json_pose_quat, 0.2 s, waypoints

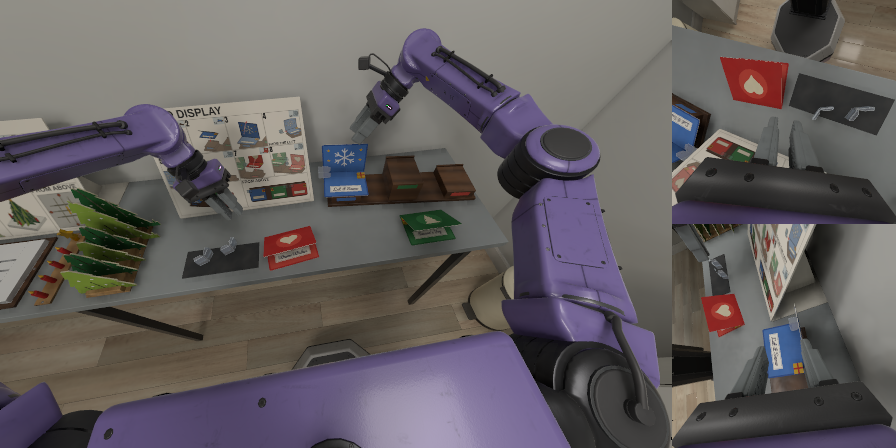R 652 -157 207, -1 59 -81, 99 -11 -9, 46. L 489 185 139, -17 -29 -94, -11 95 -28, 19. Base. Camera 120 -11 576, 55 -9 -83, -16 -99 0
{"right": {"position": [0.652, -0.157, 0.207], "rotation": [0.235, -0.719, -0.623, -0.200], "gripper": 0.046}, "left": {"position": [0.489, 0.185, 0.139], "rotation": [0.091, 0.042, -0.984, 0.144], "gripper": 0.019}, "base": [0.000, 0.000, 0.000]}

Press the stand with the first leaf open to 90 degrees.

{"right": {"position": [0.629, -0.154, 0.205], "rotation": [0.363, -0.695, -0.583, -0.214]}, "left": {"position": [0.482, 0.209, 0.112], "rotation": [0.042, -0.057, -0.994, 0.086]}}
